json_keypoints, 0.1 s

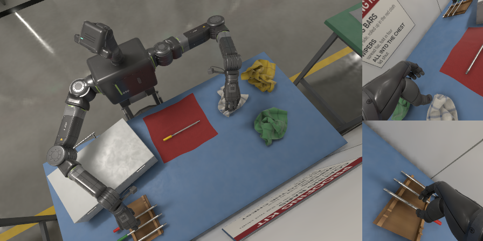R 656 -278 927, 0 0 -100, 100 5 0, 26, tips 14 27 124, 24 67 126, 7 67 125, -10 41 66, -22 39 60. L 383 402 1042, 0 -1 -100, -91 42 0, 60, tips 15 -9 124, 21 -84 126, 4 -85 125, -12 -85 122, -27 -83 111. Base. Camera 741 12 2019, -36 13 -92, 47 88 -6
{"right": {"points": [655.9, -277.0, 1047.1, 633.6, -278.7, 927.0, 679.3, -276.4, 927.2], "thumb": [14.4, 26.6, 124.4], "index": [23.6, 67.4, 125.7], "middle": [6.7, 67.3, 125.0], "ring": [-9.7, 40.5, 65.7], "little": [-21.7, 39.1, 59.6]}, "left": {"points": [383.4, 402.6, 1162.3, 347.1, 418.4, 1042.2, 419.9, 384.9, 1042.5], "thumb": [15.0, -9.4, 124.4], "index": [21.0, -84.3, 125.6], "middle": [4.1, -85.0, 125.3], "ring": [-12.4, -85.1, 121.6], "little": [-26.6, -83.5, 110.7]}, "base": [0.0, 0.0, 0.000]}

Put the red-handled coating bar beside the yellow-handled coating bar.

{"right": {"points": [659.1, -292.3, 1032.1, 636.9, -294.0, 912.0, 682.7, -291.8, 912.2], "thumb": [14.6, 26.3, 124.4], "index": [23.6, 66.8, 125.7], "middle": [6.6, 67.3, 124.9], "ring": [-9.8, 40.7, 64.7], "little": [-21.5, 39.1, 59.7]}, "left": {"points": [383.6, 402.7, 1162.2, 347.4, 418.5, 1042.1, 420.1, 385.1, 1042.4], "thumb": [15.3, -9.8, 124.4], "index": [20.9, -84.5, 125.6], "middle": [4.1, -84.9, 125.4], "ring": [-12.4, -84.5, 121.6], "little": [-27.5, -87.1, 109.5]}, "base": [0.1, 0.0, 0.000]}
